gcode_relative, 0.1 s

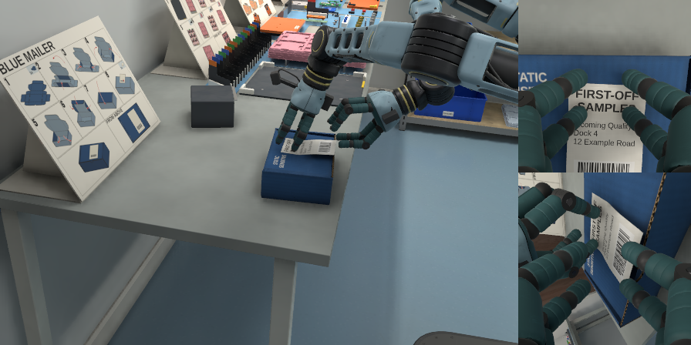R 480 -26 107, 84 20 -50, -49 -12 -87, 26, tips 19 -21 131, 19 21 131, -19 21 131, -19 -21 131. L 585 -14 84, 33 2 -94, 6 -100 0, 27, tips 19 21 131, 19 -22 131, -19 -24 131, -19 24 132. Base. Camera 445 1104 592, 16 -87 -47, -98 -20 4

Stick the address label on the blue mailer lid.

T2 G91 G1 X3.4 Y1.0 Z-0.1 A0.0 B0.0 C0.0 S26.6
T2 M100 (middle) 0.0 1.0 0.0
